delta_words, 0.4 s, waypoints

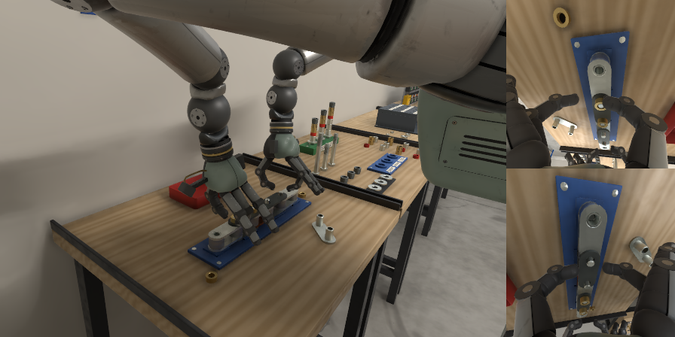R 91 352 768, 6 97 -23, 88 -16 -44, 32, tips 0 -25 129, 23 99 132, 0 24 131, -23 103 129. L -24 347 593, 21 98 5, -66 10 75, 32, tips 0 26 129, 23 -102 129, 0 -24 131, -23 -102 129. Base. Camera 415, 2 36 93, 100 -6 0

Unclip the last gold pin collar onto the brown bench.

R left 55 up 8 near 74 tipleft 1 close 1t500500500i500504496m500500500r500500500 L right 9 down 2 away 29 tipaway 2 cw 1 tipleft 1 open 1t500500500i500500500m500500500r500500500 B500500500
